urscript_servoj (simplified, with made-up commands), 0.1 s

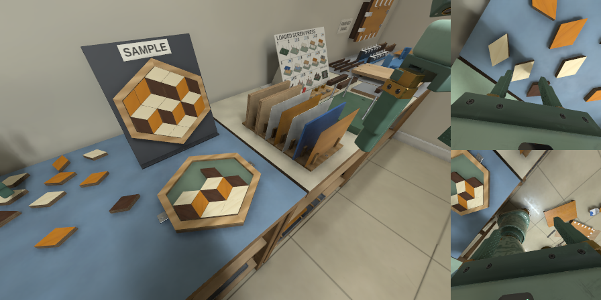R joints 151 60 -94 121 -103 136 -164, 379 -256 280, 0 0 -100, 0 -100 0, 110. L joints 115 74 -102 77 127 -107 12, 516 551 50, -2 0 -100, -42 -91 1, 55. Torso joints 183. Base. Camera 222 -5 420, 73 -5 -68, -7 -100 0
right: servoj([2.6331, 1.0390, -1.6393, 2.1156, -1.7945, 2.3773, -2.8697])
right: rq_move(0)
left: servoj([2.0158, 1.2970, -1.7889, 1.3476, 2.2208, -1.8693, 0.2011])
left: rq_move(127)
set_torso([0.183])
set_base([0.000, 0.000, 0.0000])

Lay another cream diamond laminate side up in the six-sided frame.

right: servoj([2.6384, 1.0375, -1.6386, 2.1136, -1.7941, 2.3824, -2.8724])
left: servoj([2.0486, 1.2973, -1.8506, 1.3298, 2.2048, -1.8195, 0.1258])
set_torso([0.182])
set_base([0.000, 0.000, 0.0005])
